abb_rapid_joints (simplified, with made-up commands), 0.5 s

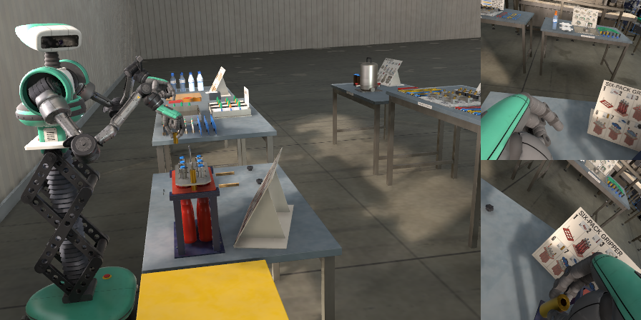R joints 32 33 -19 116 25 -98 33, 504 -217 347, 0 0 -100, 100 -9 0, 10, tips 15 35 124, 24 60 125, 5 60 125, -10 43 56, -22 42 51. L joints 46 25 -37 125 30 -88 89, 479 -4 469, 21 -67 -72, -95 -30 0, 32, tips 15 -14 124, 15 -79 126, 6 -43 74, -10 -40 66, -21 -39 60. Torso joints 357. Base. Camera 532 -2212 799, 11 95 -28, 99 -13 -5
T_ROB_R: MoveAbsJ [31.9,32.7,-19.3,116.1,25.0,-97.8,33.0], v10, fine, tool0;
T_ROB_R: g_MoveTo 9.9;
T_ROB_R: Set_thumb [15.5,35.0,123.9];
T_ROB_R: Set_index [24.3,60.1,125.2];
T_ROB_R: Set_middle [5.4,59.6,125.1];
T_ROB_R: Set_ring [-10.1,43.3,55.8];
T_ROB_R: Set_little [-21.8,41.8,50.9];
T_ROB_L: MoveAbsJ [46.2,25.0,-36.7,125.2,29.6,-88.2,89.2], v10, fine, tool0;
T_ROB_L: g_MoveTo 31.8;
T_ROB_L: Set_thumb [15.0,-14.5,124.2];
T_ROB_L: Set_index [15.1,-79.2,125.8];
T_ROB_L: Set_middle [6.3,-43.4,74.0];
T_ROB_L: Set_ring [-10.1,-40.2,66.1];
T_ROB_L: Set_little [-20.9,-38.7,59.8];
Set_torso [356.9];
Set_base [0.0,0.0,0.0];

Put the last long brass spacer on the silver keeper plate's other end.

T_ROB_R: MoveAbsJ [38.7,38.6,-10.3,102.9,30.3,-96.5,25.2], v300, fine, tool0;
T_ROB_R: g_MoveTo 0.0;
T_ROB_R: Set_thumb [16.4,50.5,118.2];
T_ROB_R: Set_index [22.5,51.5,122.4];
T_ROB_R: Set_middle [5.4,51.9,121.9];
T_ROB_R: Set_ring [-10.2,43.6,55.6];
T_ROB_R: Set_little [-21.4,41.8,50.9];
T_ROB_L: g_MoveTo 31.5;
T_ROB_L: Set_thumb [14.9,-14.5,124.2];
T_ROB_L: Set_middle [6.3,-44.2,74.2];
T_ROB_L: Set_ring [-10.2,-39.5,66.1];
T_ROB_L: Set_little [-20.5,-38.7,59.8];
Set_base [-0.2,0.2,0.0];
